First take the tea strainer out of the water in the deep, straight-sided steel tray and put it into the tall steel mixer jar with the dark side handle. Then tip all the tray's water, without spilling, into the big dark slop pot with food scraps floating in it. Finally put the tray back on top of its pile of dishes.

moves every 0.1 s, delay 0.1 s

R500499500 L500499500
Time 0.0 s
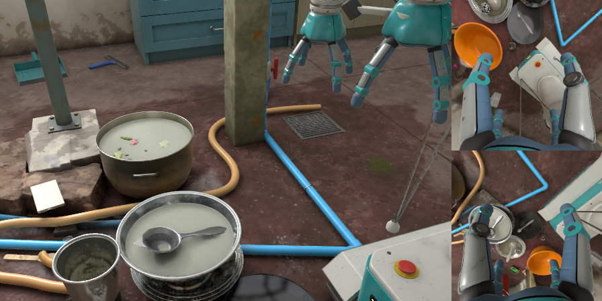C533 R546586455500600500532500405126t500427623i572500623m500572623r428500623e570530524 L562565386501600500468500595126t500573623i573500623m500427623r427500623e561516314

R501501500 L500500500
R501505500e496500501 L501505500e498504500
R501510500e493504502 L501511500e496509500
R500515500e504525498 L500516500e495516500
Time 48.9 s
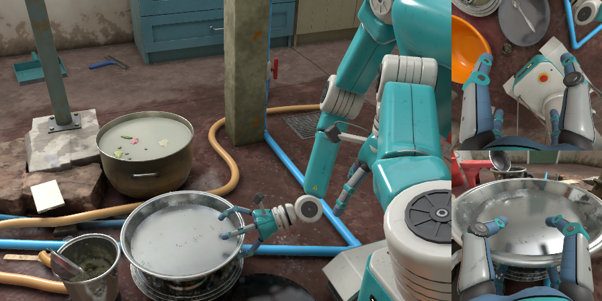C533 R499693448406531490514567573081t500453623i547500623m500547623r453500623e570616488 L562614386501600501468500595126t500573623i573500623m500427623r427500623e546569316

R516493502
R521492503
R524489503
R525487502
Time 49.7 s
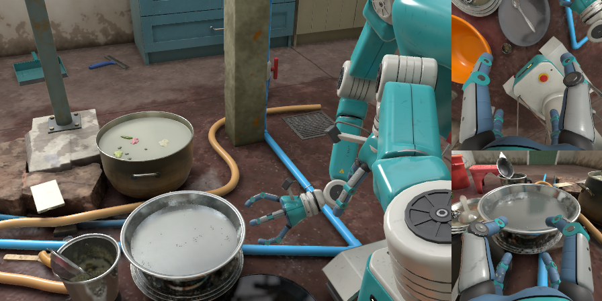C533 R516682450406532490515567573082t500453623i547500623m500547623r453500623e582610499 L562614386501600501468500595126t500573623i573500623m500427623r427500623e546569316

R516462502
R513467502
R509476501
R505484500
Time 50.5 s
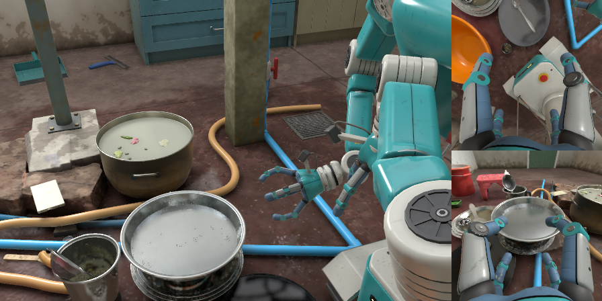C533 R524664451406532490515567573082t500453623i547500623m500547623r453500623e588600510 L562614386501600501468500595126t500573623i573500623m500427623r427500623e546569316

hold
R500500500
hold
R500500500
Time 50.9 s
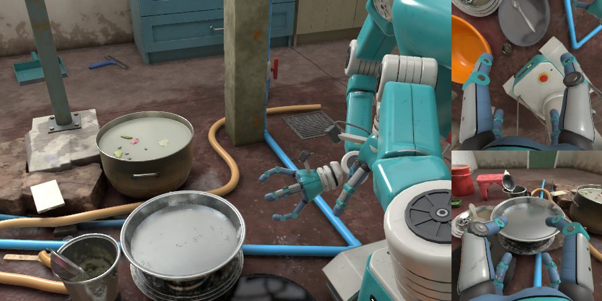C533 R524664451406531490514567573082t500453623i547500623m500547623r453500623e588600510 L562614386501600501468500595126t500573623i573500623m500427623r427500623e546569316

hold
hold
hold
hold
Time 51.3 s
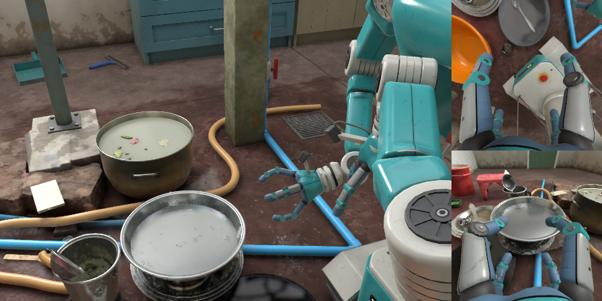C533 R524665451406531490514567573082t500453623i547500623m500547623r453500623e588600510 L562614386501600501468500595126t500573623i573500623m500427623r427500623e546569316

hold
hold
hold
hold
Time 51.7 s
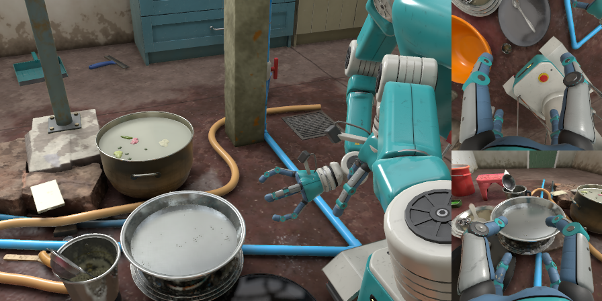C533 R524664451406531490514567573082t500453623i547500623m500547623r453500623e588600510 L562614386501600501468500595126t500573623i573500623m500427623r427500623e546569316

hold
hold
hold
hold
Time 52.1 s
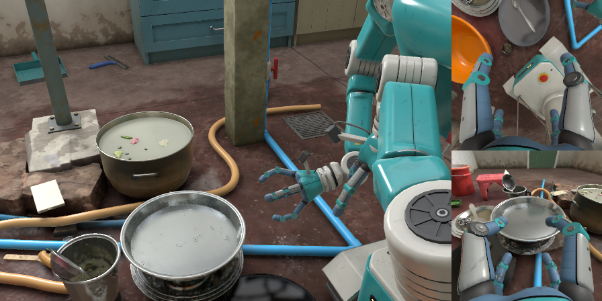C533 R524664451406532490514567573082t500453623i547500623m500547623r453500623e588600510 L562614386501600501468500595126t500573623i573500623m500427623r427500623e546569316

hold
hold
hold
hold
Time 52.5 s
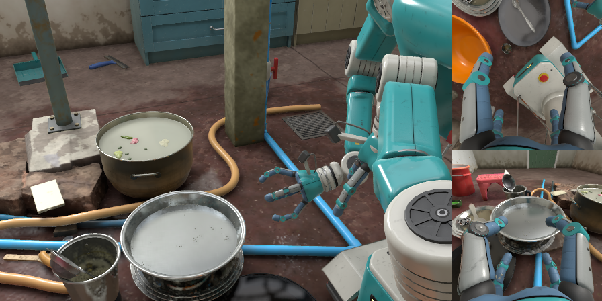C533 R524664451406532490514567573082t500453623i547500623m500547623r453500623e588600510 L562614386501600501468500595126t500573623i573500623m500427623r427500623e546569316

done
